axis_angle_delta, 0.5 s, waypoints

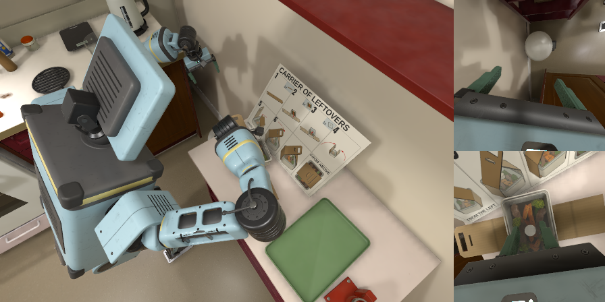R 518 -199 76, 38 -15 -91, -35 -94 1, 40. L 626 235 93, 23 -9 -97, -90 35 -25, 110. Base. Camera 199 -505 868, 28 40 -87, 78 -62 -4

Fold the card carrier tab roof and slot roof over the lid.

right position: -0.8 -2.6 2.0; rotation: -0.09 0.26 0.96 13.7; gripper: 8.6
left position: 0.0 0.0 0.0; rotation: -0.91 -0.01 0.41 0.9
